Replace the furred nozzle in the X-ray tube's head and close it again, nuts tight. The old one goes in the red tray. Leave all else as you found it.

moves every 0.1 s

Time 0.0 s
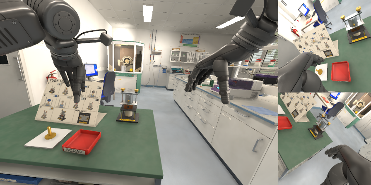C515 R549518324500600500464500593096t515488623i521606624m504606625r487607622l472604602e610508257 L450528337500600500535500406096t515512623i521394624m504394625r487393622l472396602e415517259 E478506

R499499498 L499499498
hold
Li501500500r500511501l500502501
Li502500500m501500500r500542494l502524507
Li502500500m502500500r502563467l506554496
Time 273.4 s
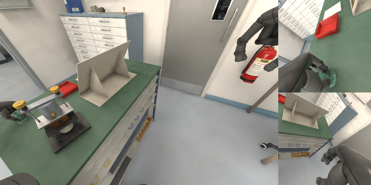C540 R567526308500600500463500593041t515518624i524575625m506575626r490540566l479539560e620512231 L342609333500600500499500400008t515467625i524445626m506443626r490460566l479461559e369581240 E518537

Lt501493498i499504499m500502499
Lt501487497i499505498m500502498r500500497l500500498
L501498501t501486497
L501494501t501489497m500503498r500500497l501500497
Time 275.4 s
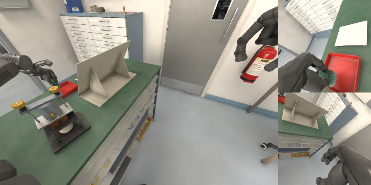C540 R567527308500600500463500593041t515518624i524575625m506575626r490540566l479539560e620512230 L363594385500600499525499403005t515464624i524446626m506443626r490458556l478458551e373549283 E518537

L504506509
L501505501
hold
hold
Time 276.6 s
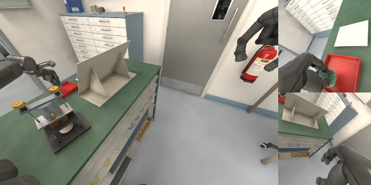C540 R567527308500600500463500593041t515518624i524575625m506575626r490540566l479539560e620512230 L364597387500600500525500403005t515464624i524446626m506443626r490458556l478458551e374548285 E518537

hold
L502502499
L502507499
L502515499
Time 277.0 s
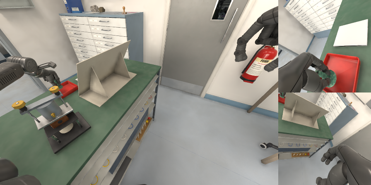C540 R567527308500600500463500593041t515518624i524575625m506575626r490540566l479539560e620512230 L364598387500600500525500403005t515464624i524446626m506443626r490458556l478458551e374549285 E518537

L503520499
L502520499
L502516499500500499500m500507496r499499499
L501510499
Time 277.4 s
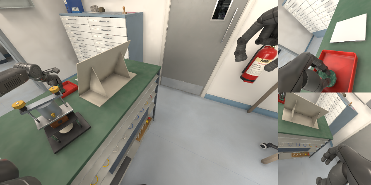C540 R567526308500600500463500593041t515518624i524575625m506575626r490540566l479539560e620512230 L365607387501600500525500403004t515464624i524446626m506443625r490457556l478458551e374550286 E518537

L501506499
hold
hold
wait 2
L500501499t501494498i499503499m500504498
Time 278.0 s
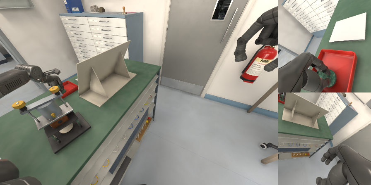C540 R567527308500600500463500593041t515518624i524575625m506575626r490540566l479539560e620512231 L364608388501600500525500403005t515465625i524446626m506443625r490457556l478458551e374550286 E518537

Lt500499500i500500501m500500501
L501500499t500501500i500499500m500499500
Lt500501500i500499499m500498500
Lt500502500i500498499m500498499
Lt500503500i500497500m500497500
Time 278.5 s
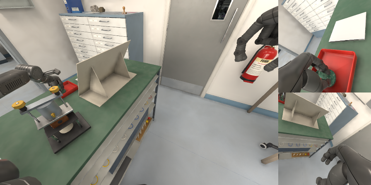C540 R567527308500600500463500593041t515518624i524575625m506575626r490540566l479539560e620512230 L365608387501600500525500403009t515466625i524444626m506441625r490457556l478458551e374550286 E518537

Lt500509500i500488500m500491500r500501504l501502502
Lt500512499i500488499m500491500l501503503
Lt500508499m500494500r500502507l500502505
Lt500502500i500497500
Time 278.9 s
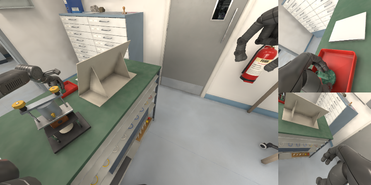C540 R567526308500600500463500593041t515518624i524575625m506575626r490540566l479539560e620512230 L365608387501600500525500403030t515477624i524431625m506432625r490459562l478461555e374550286 E518537

Lr500500503l500500503
Lr500500502
L500494499t500499500r500500502l501500502
L500487499
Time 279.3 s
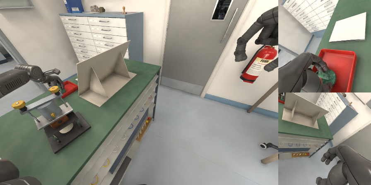C540 R567526308500600500463500593041t515518624i524575625m506575626r490540566l479539560e620512230 L365608387501600500525500403029t515476624i524431625m506432625r490459564l478461558e374550286 E518537

L501477499r500500502l501500502
L501469499
L503466499
L505467498500501500500
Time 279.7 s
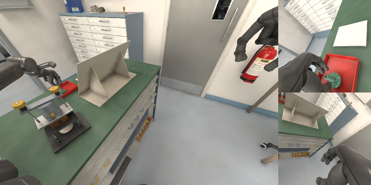C540 R567526308500600500463500593041t515518624i524575625m506575626r490540566l479539560e620512230 L365596387501600500525500403029t515475624i524431625m506432625r490459566l479461559e374549285 E518537

L516474494500504501500
L531480488500509501500
L546486483500514500500
L556489480500519500500
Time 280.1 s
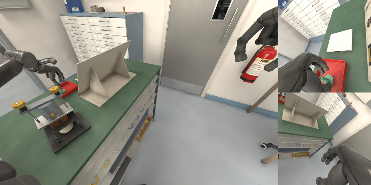C540 R567527308500600500463500593041t515518624i524575625m506575626r490540566l479539560e620512230 L377589383500600500512500401029t515475624i524431625m506432625r490459566l479461559e372550282 E518537

L559489479500521500500
L558490479500520500500
L549491482500515499500
L535493487499509499500
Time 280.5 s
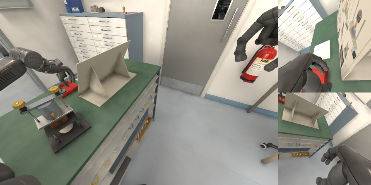C540 R567527308500600500463500593041t515518624i524575625m506575626r490540566l479539560e620512231 L397586375500600501489501401029t515475624i524431625m506432625r490459566l479461559e370552278 E518537

L521495492499505499500
hold
hold
hold
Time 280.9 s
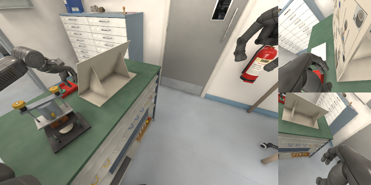C540 R567526308500600500463500593041t515518624i524575625m506575626r490540566l479539560e620512231 L401585374500600500486500401029t515475624i524431625m506432625r490459566l479461559e370552278 E518537

hold
hold
L501490498t500505500i500494500m500494500
L500480495t500511500i500489500m500488500
L498461491t500516500i500484500m500484500
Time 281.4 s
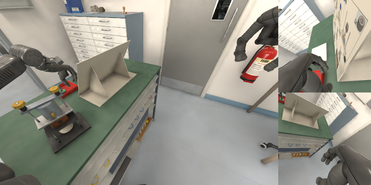C540 R567526308500600500463500593041t515518624i524575625m506575626r490540566l479539560e620512230 L401582373500600500486500401039t515480624i524426625m506426625r490459566l479461559e370552278 E518537

L497446488
L496431485
L496426484
L495427484
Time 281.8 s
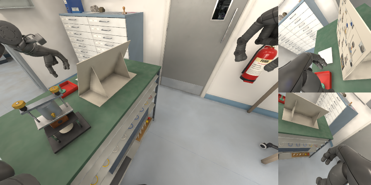C540 R567526308500600500463500593041t515518624i524575625m506575626r490540566l479539560e620512231 L399559368501600500486500401062t514492624i524414625m506415625r490459566l479461559e372548280 E518537

L496435486
L497451489e508479510
L499467493e505485504
L500483496
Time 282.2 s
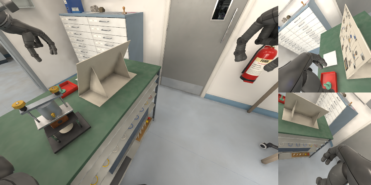C540 R567527308500600500463500593041t515518624i524575625m506575626r490540566l479539560e620512231 L397539364501600500486500401063t515492624i524414625m506415625r490459566l479461559e374541284 E518537

hold
hold
hold
hold
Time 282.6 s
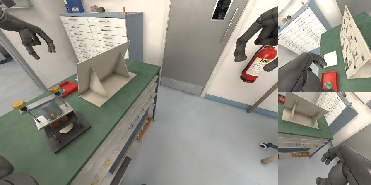C540 R567527308500600500463500593041t515518624i524575625m506575626r490540566l479539560e620512231 L397538364501600500486500401063t515492624i524414625m506415625r490459566l479461559e375540284 E518537

hold
hold
hold
hold
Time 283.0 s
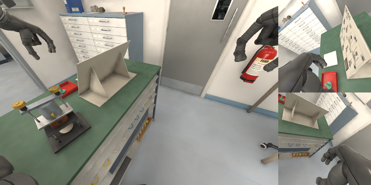C540 R567527308500600500463500593041t515518624i524575625m506575626r490540566l479539560e620512231 L397538364500600500486500401063t515492624i524414625m506415625r490459566l479461559e375540284 E518537

L501499500
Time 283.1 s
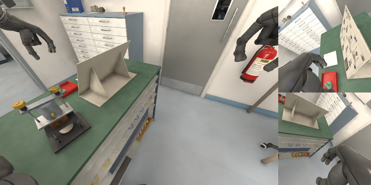C540 R567527308500600500463500593041t515518624i524575625m506575626r490540566l479539560e620512231 L397538364500600500486500401063t515492624i524414625m506415625r490459566l479461559e375540284 E518537

done
